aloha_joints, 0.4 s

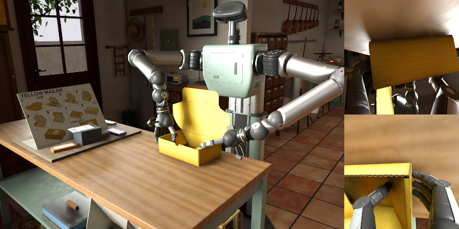R joints 98 33 -110 109 -63 3 -101, 481 -99 39, 0 16 -99, -6 -99 -16, 44, tips 0 -31 145, 23 31 146, 0 31 146, -23 30 147. L joints 77 71 -116 120 -5 21 -51, 425 105 63, 16 -90 -40, 97 7 22, 107, tips 0 64 144, 23 -63 146, 0 -61 147, -23 -59 147. Torso joints 724. Base. Camera 1420 765 510, -72 -64 -25, -66 75 -3
[1.345, 1.232, -2.033, 2.094, -0.087, 0.361, -0.890, 0.85, 0.000, 0.064, 0.144, 0.023, -0.063, 0.146, 0.000, -0.061, 0.147, -0.023, -0.059, 0.147, 1.705, 0.574, -1.928, 1.906, -1.107, 0.054, -1.766, 0.35, 0.000, -0.031, 0.145, 0.023, 0.031, 0.146, 0.000, 0.031, 0.146, -0.023, 0.030, 0.147, 0.724, 0.000, 0.000, 0.000]

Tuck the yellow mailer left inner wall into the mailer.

[1.339, 1.220, -2.036, 2.070, -0.100, 0.374, -0.854, 0.73, 0.000, 0.059, 0.146, 0.023, -0.058, 0.147, 0.000, -0.058, 0.148, -0.023, -0.060, 0.147, 1.770, 0.301, -2.044, 1.788, -1.243, 0.097, -1.633, 0.26, 0.000, -0.025, 0.144, 0.023, 0.025, 0.146, 0.000, 0.026, 0.146, -0.023, 0.026, 0.147, 0.723, 0.000, 0.000, 0.000]
